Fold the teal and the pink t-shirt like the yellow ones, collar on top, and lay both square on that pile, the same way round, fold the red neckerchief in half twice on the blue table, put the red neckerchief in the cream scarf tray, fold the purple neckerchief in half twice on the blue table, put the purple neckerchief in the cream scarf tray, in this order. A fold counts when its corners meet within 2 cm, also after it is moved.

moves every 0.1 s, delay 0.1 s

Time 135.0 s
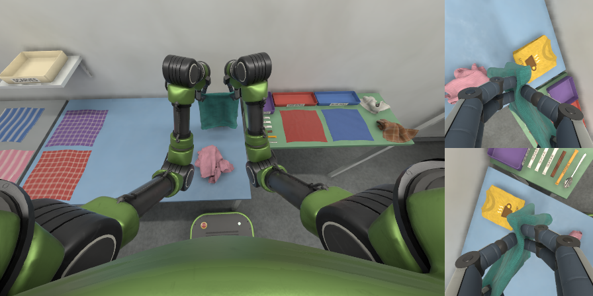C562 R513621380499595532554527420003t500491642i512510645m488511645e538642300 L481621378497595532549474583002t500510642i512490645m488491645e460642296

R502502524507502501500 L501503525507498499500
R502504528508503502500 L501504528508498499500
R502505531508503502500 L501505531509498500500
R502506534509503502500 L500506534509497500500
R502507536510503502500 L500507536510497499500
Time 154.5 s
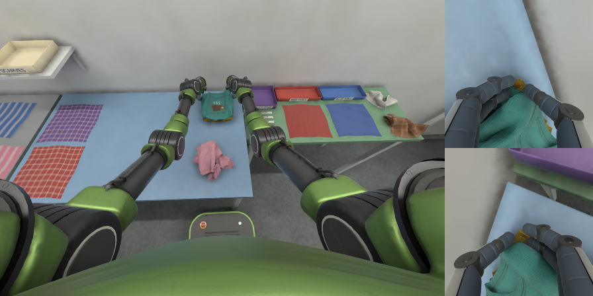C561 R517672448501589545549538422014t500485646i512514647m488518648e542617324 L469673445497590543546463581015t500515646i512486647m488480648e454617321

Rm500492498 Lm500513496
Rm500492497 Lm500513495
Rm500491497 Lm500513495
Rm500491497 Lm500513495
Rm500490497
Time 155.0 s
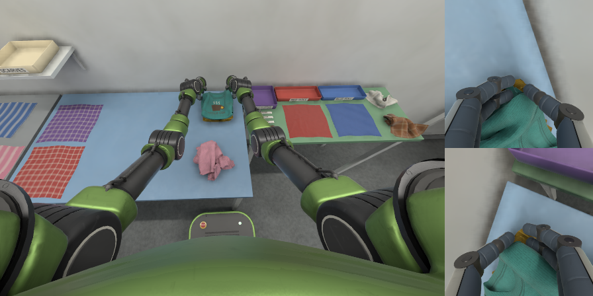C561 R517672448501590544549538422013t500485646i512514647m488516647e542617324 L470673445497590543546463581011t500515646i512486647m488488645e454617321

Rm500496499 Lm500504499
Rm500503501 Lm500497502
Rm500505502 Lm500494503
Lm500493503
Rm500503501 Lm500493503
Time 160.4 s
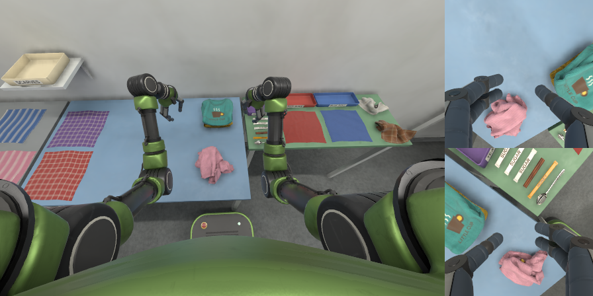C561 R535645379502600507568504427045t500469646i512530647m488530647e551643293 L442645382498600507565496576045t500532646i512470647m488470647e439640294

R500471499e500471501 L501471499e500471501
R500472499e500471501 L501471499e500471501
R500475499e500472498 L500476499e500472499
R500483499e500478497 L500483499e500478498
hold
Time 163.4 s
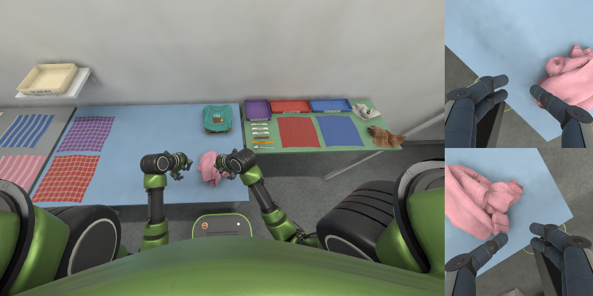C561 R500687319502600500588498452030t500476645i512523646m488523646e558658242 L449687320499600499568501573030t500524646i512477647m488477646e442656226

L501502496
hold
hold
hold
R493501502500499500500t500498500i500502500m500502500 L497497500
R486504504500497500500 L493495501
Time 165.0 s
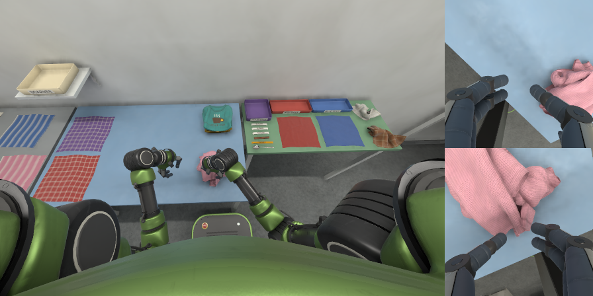C561 R484699323502600499594498465034t500474645i512525647m488525647e553658251 L436681323499600499569502573030t500524646i512477647m488477646e445657233

R500524499 L479488506
R501523499 L481489506
R501520499 L484491504
R500517499 L487492504
R500512499 L491495501
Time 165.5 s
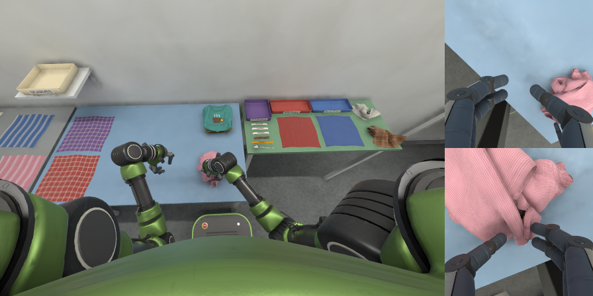C561 R484708323502600499594498466034t500474645i512525647m488525647e553658250 L428677326498600499569502573030t500524646i512477647m488477646e444658240

R500506499
hold
Rt500502500i500498500m500498500
Rt500507499i500494499m500494499
Rt500515496i500488497m500488497
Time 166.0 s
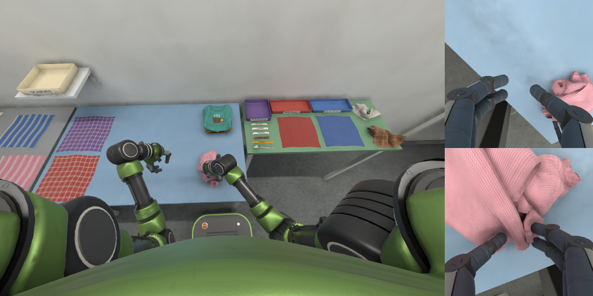C561 R484711323502600499594498465032t500475645i512524646m488524646e554658250 L425676326498600499569502573030t500524646i512477647m488477646e443658242

Rt500520492i500484495m500484495
Rt500515494i500487496m500487496
Rt500506499i500493499m500493499
Rt500499502i500499501m500499501
Rt500498503i500500502m500501502
Rm500499501
Rm500499500
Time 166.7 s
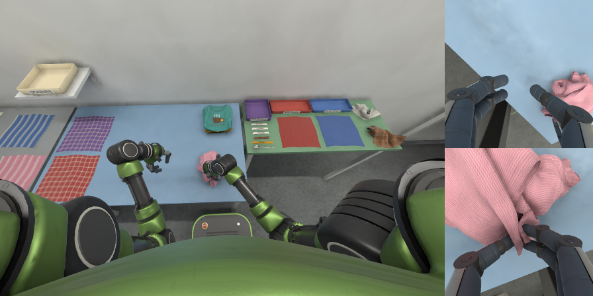C561 R484711323502600499594498465006t500489643i512512645m488512645e554658250 L425676326498600499569502573030t500524646i512477647m488477646e443658242

Rt500501500i500498500m500498500
Rt500505498i500495498m500495498
Rt500507497i500494498m500494498
Rt500513494i500489496m500489496
Rt500514493i500488495m500489495
Rm500489495
Rt500513494i500489495m500489496
hold
hold
Ri500488495
Rm500489495
hold
Rt500513494
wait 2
R501495500
R501490500
R500483501
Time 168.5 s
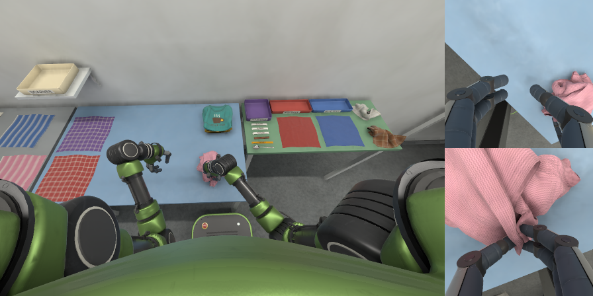C561 R484711323502600499594498465000t500493642i512509645m488508645e554658250 L425676326498600499569502573030t500524646i512477647m488477646e443658242

R500478501
R500474502
R500471502
R500469503
R500469503
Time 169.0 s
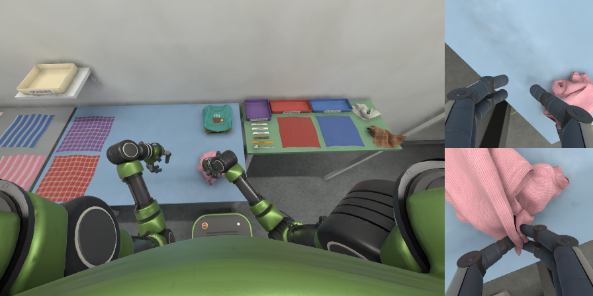C561 R484703324502600499594498465000t500493642i512509645m488508645e553658251 L425676326498600499569502573030t500524646i512477647m488477646e443658242

R501470502
R501472502
R501476501
R500480501
R500487500
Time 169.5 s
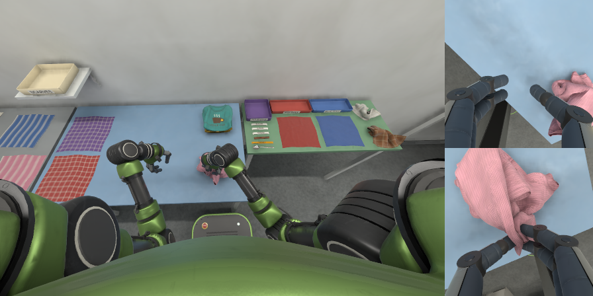C561 R484692325502600499594498465000t500493642i512509645m488508645e551658254 L425676326498600499569502573030t500524646i512477647m488477646e443658242

hold
hold
hold
hold
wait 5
R501493501501501501500 L502499501500499498500
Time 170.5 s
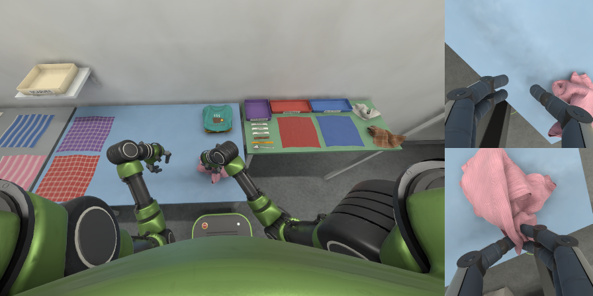C561 R484689325502600499594498465000t500493642i512509645m488508645e550658255 L425676326498600499569502573030t500524646i512477647m488477646e443658242

R502488502502501501500 L502498503501498496500t500501500i500499500m500499500
R503481504503501502500 L503497505501497494500
R504478505503501502500 L504497506501496493500i500498500m500498500
R505475507504502503500 L505497507501495492500i500499500
R505473508504502503500 L505496507502494491500t500501500i500498500m500498500
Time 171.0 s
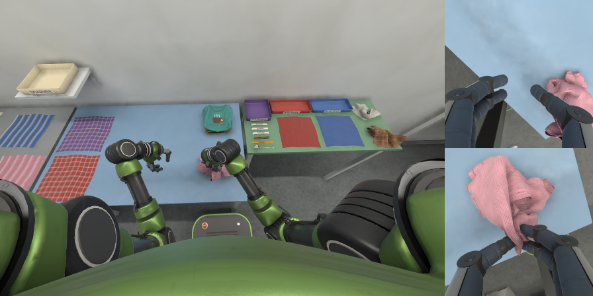C561 R485683327500600502593501464000t500493642i512509645m488508645e550658255 L426675328504600500566497575032t500525646i512476647m488476647e443658244

R505471508504502503500 L505496508502494490500i500499500m500499500
R506469509504502503500 L506496509503494489500t500502500i500498500m500498500
R506467510505502504500 L506496510503493488500m500499500
R507466512505502504500t500514493 L507496511503492488500t500502500i500498500m500498500
R508465513505502504500 L507495511503492487500
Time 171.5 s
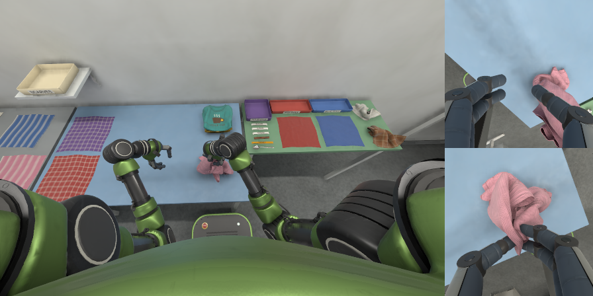C561 R487672331495600508592507462000t500493642i512509645m488508645e549658257 L429674332518598504558486580036t500527646i512474647m488474647e442658245

R508464514505503504500 L508495512503492487500t500502500i500498500m500498500
R509463515506503504500 L507495512503492486500
R509462515506503505500 L507495512503491486500t500502500i500498500m500498500
R510462516506503505500 L508496512503491485500
R510463517506503505500 L508496512503491485500t500502500i500498500m500498500
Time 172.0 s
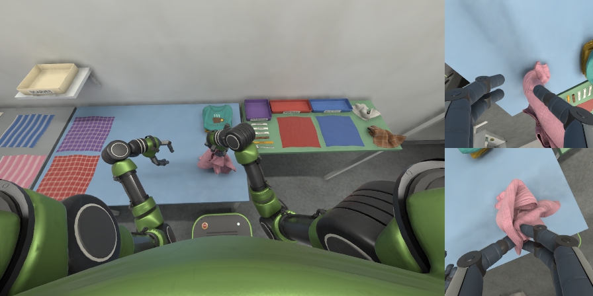C561 R490658337490598515590515459000t500493642i512509645m488508645e546658261 L432672337535593510546474585041t500529646i512472647m488472647e442658246

R510463518506503505500 L508496512503491485500
R511465518506503505500 L508496512503491486500t500502500i500498500m500498500
R511465519506504505500 L508495512503492486500
R511467519506504505500 L508496511503492487500t500502500i500498500m500498500
R511468519506504505500 L507496511503492487500t500501500i500499500
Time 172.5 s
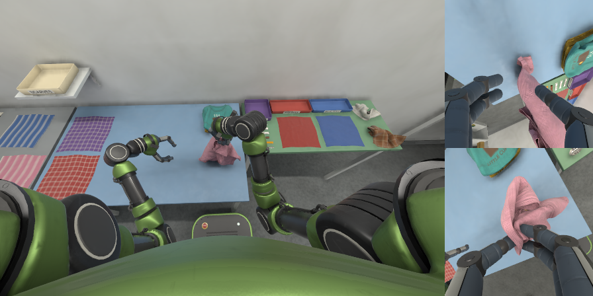C561 R493644344484596523587525457000t500493642i512509645m488508645e544657269 L435671342551584518529463588045t500532646i512469647m488470647e442658246

R511469519506503505500 L507496510503492488500t500501500i500499500
R510471518506503504500 L506496509502493489500t500501500i500499500m500499500
R510473518506503504500 L506497508502494490500m500499500
R509475517505503504500 L506497508502494491500t500501500i500499500
R509477516505502504500 L505497507502495491500t500501500i500499500m500499500
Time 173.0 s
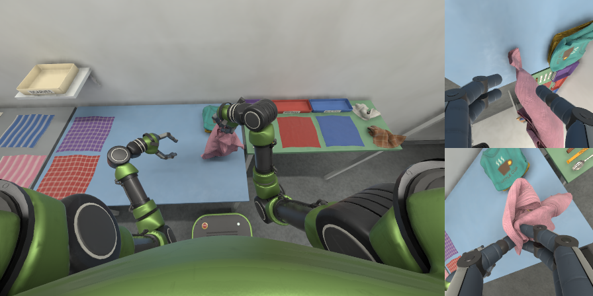C561 R497633352480593531583533456000t500493642i512509645m488508645e542655277 L437669346561575526515457589048t500533646i512468647m488468647e443658244

R508480514504502503500 L505497506502495492500i500499500m500499500
R507483512504502503500 L504498504502496493500
R505488508
L502499501
hold
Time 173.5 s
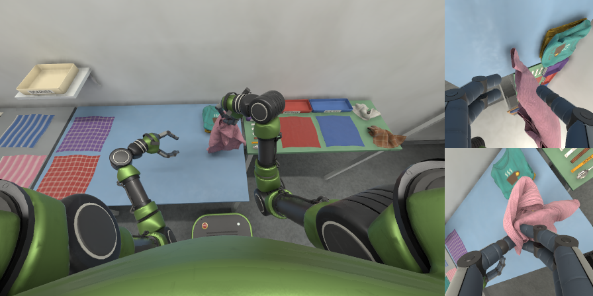C561 R499626358477590536581539455000t500493642i512509645m488508645e542653282 L439669349566568531505454589049t500534646i512468647m488467647e444658243

hold
R501499499
hold
hold
hold
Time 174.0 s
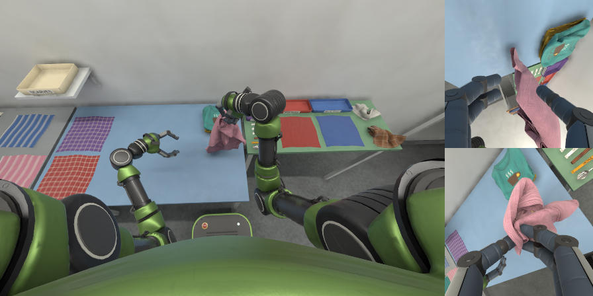C561 R500626358477590536580539455000t500493642i512509645m488508645e542653283 L439669349566568531505454589049t500534646i512467647m488467647e444658243

hold
R501499498
hold
hold
R501500499
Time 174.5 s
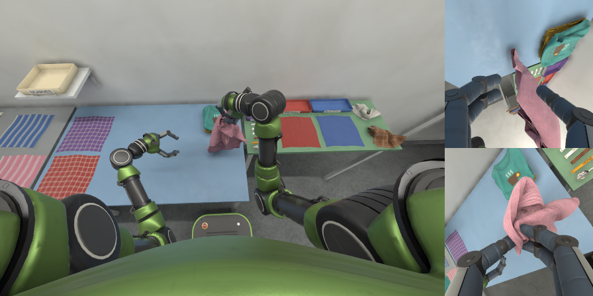C561 R500626358477590536580539455000t500493642i512509645m488508645e542653283 L439669349566568531505454589049t500534646i512467647m488467647e444658243

hold
hold
R501499499
hold
hold
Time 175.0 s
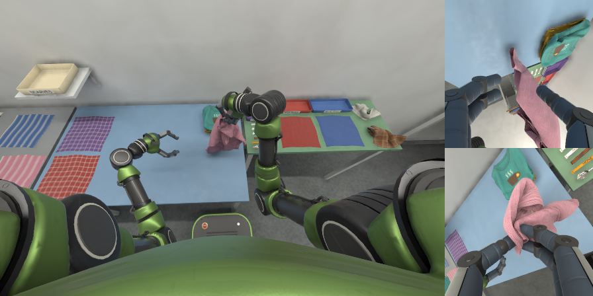C561 R500626358477590536580539455000t500493642i512509645m488508645e542653283 L439669349566568531505454589049t500534646i512467647m488467647e444658243

hold
hold
R500497499 L500497499
R500492499e500492501 L500492499e499493501
R500484499e500484501 L500484499e499485501
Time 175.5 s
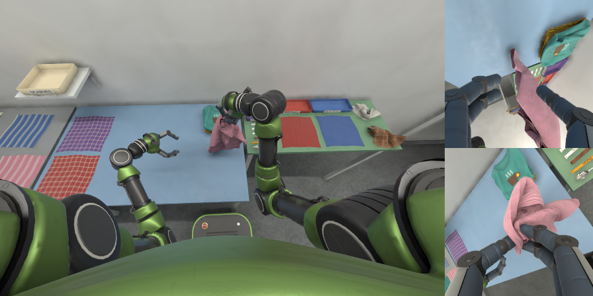C561 R500626358477590536580539455000t500493642i512509645m488508645e542653283 L439668349566568531505454589049t500534646i512467647m488467647e444658243

R501475498e500476502 L501475499e499477501
R501468498e499471505 L501467499e499473502
R501465498e499470506 L501465498e499472502
R501467499e499470505 L500467499e499472502
R501471499e500471501 L500471499e499472501
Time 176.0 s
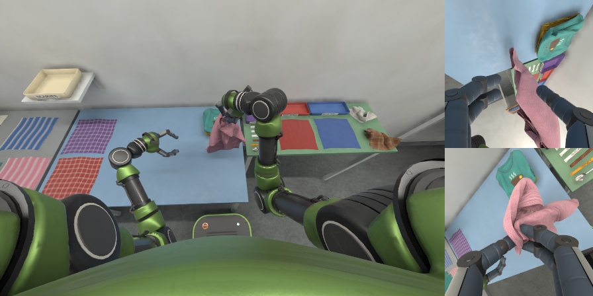C562 R506622351477590537580539454000t500493642i512509645m488508645e547652277 L445665343567568531506454589049t500534646i512467647m488467647e448657237

R501472499e500472500 L500473499e500472501
R500473499e500472500 L501473499e500472500
R500472498e500472500 L501473499e500472500
R500472498e500472500 L501472499e500472501
R501472498e500472500 L500472499e500472501
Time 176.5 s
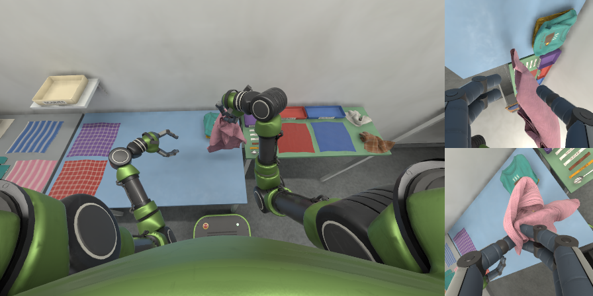C562 R505621351476590536581539456000t500493642i512509645m488508645e546650278 L444664342566568532504454589049t500534646i512467647m488467647e449656237

R501472499e500472501 L500471499e499472501
R501473499e501472500 L500472499e500472501
R501477499e502473496 L501477499e500472499
R501484499e502480494 L501485499e501478499
L501492498
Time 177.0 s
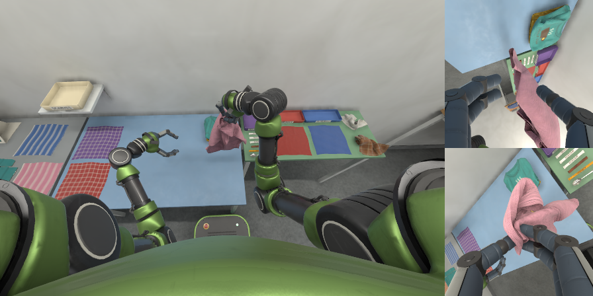C562 R502621352476590536581539456000t500493642i512509645m488508645e544650279 L442664343566568532505454589049t500534646i512467647m488467647e447656238

hold
hold
hold
hold
hold
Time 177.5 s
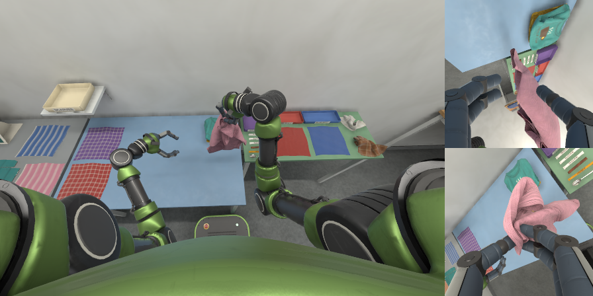C562 R501623353477590536581539455000t500493642i512509645m488508645e543650278 L441665344566568531505454589049t500534646i512467647m488467647e445655238

hold
hold
hold
hold
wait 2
B500504500
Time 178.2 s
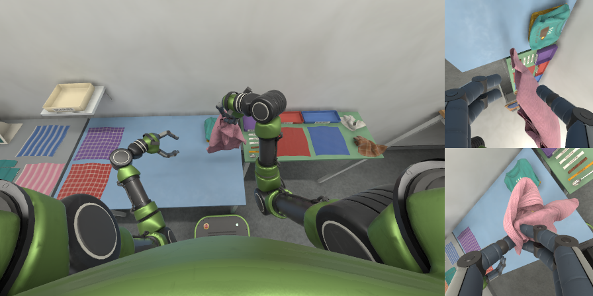C562 R501622353477590536580539455000t500493642i512509645m488508645e543650278 L441665344566568531505454589049t500534646i512467647m488467647e445655238

B500512499
B500522499
B500531499
B500539499
B500547498
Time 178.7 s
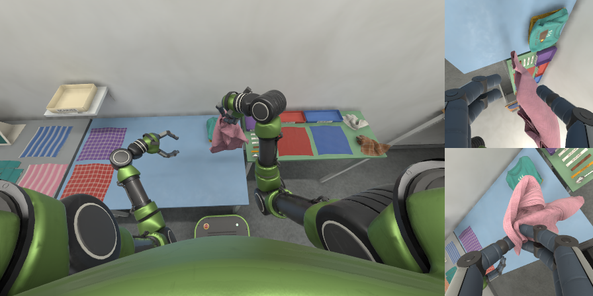C561 R501623353476590536580539455000t500493642i512509645m488508645e542651278 L441666344566568531505454589049t500534646i512467647m488467647e444656238

B501553498
B501558498
B501562498
B500565498
R499499498 B500568498
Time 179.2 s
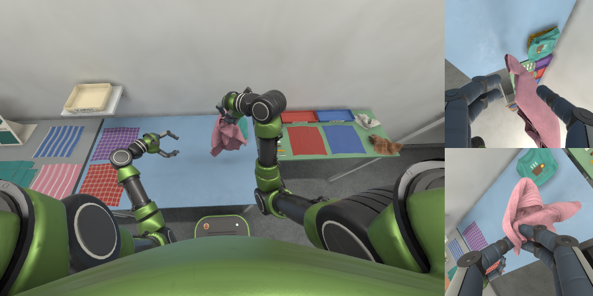C562 R500624352476590536581539455000t500493642i512509645m488508645e541652277 L439667343566568532505454589049t500534646i512467647m488467647e444657237

B500569497
B501568497
B501566498
B500563498
B500559498
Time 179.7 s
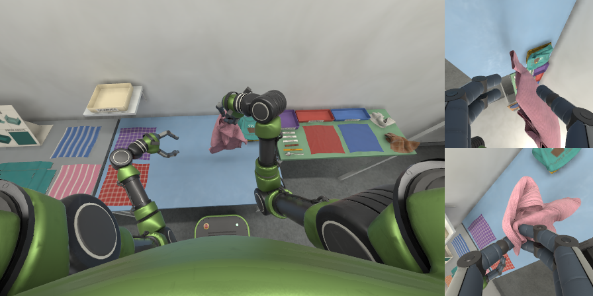C561 R499621353477590536581539455000t500493642i512509645m488508645e542649278 L439664344566568531505454589049t500534646i512467647m488467647e444654239

B500553498
B501546498
B500539498
B500531499
B500523500
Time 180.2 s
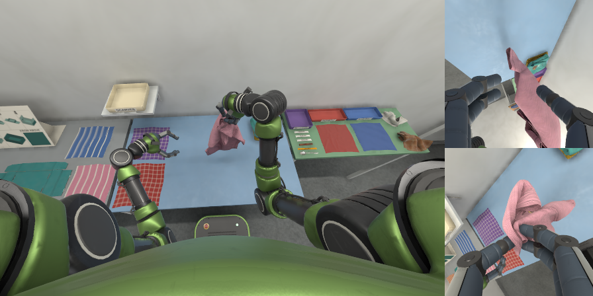C562 R500623357477590536581539455000t500493642i512509645m488508645e543650282 L440666348567568531505454589049t500534646i512467647m488467647e445655243

B501514500
hold
hold
hold
hold
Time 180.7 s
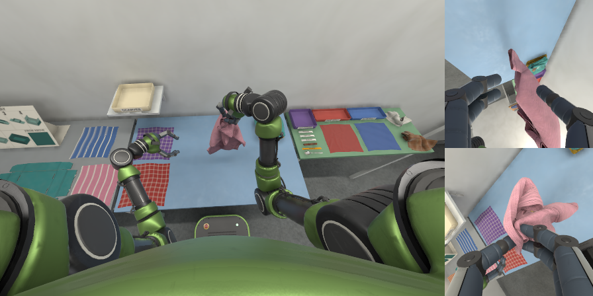C562 R504623351476590536581539456000t500493642i512509645m488508645e547651277 L443666342566568532504454589049t500534646i512467647m488467647e450656236

hold
L498500499
hold
hold
hold
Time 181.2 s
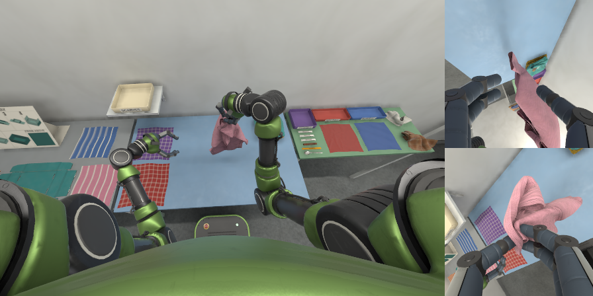C561 R500621356477590536581539455000t500493642i512509645m488508645e542649281 L439664347566568532505454589049t500534646i512467647m488467647e445654241

hold
hold
hold
hold
hold
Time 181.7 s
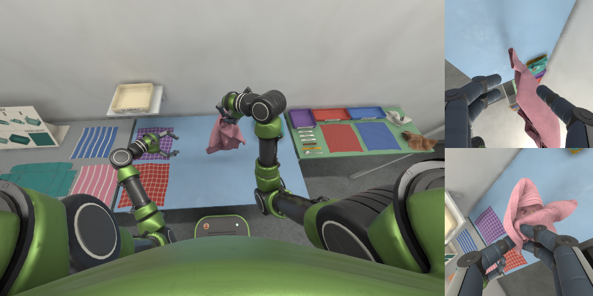C561 R500621356477590536581539455000t500493642i512509645m488508645e542649281 L440664347566568532505454589049t500534646i512467647m488467647e444654241

hold
hold
hold
hold
hold
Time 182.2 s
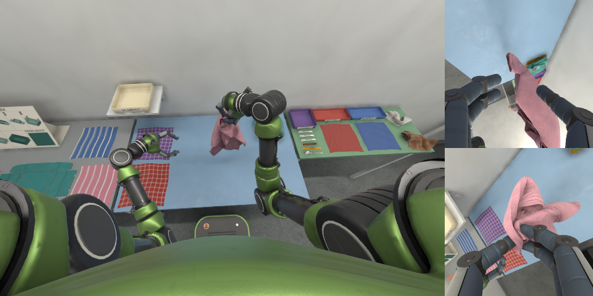C561 R500621356477590536581539455000t500493642i512509645m488508645e542649281 L440664347566568532505454589049t500534646i512467647m488467647e445654241

hold
hold
hold
hold
hold
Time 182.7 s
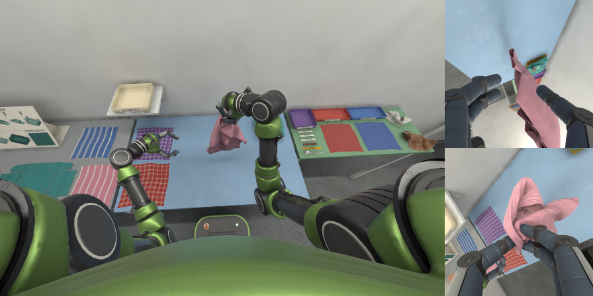C561 R500621356477590536581539455000t500493642i512509645m488508645e542649281 L440664347566568532505454589049t500534646i512467647m488467647e445654241

hold
hold
hold
hold
hold
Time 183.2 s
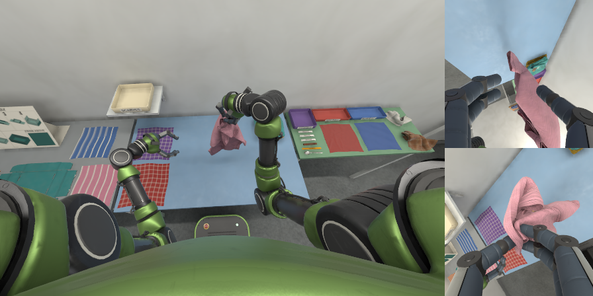C561 R500621356477590536581539455000t500493642i512509645m488508645e542649281 L440664347566568532505454589049t500534646i512467647m488467647e445654241

hold
hold
hold
hold
hold
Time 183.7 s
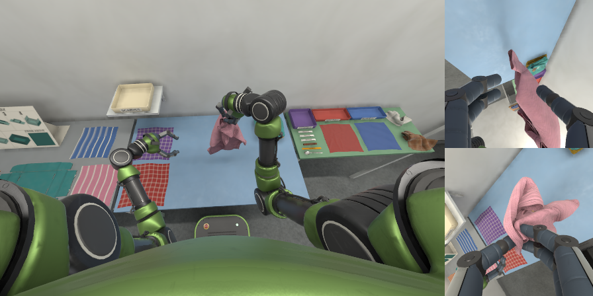C561 R500621356477590536581539455000t500493642i512509645m488508645e542649281 L440664347566568532505454589049t500534646i512467647m488467647e445654241

hold
hold
hold
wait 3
R497505494500501501500 L500503498500501501500
R494512489499502501500 L500506497500501502500
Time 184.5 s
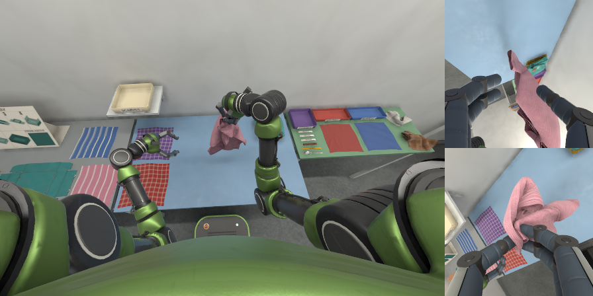C561 R500621356477590536581539455000t500493642i512509645m488508645e542649281 L440664347566568532505454589049t500534646i512467647m488467647e445654241

R491518484499504502500 L500510495500502504500
R490522482499505502500 L501512494500502505500t500499500i500501500m500501500
R490524483499505502500 L501514493500502505500
R489526484498505503500 L501515493500502505500
R489528486498506503500 L501516493500502506500m500501500
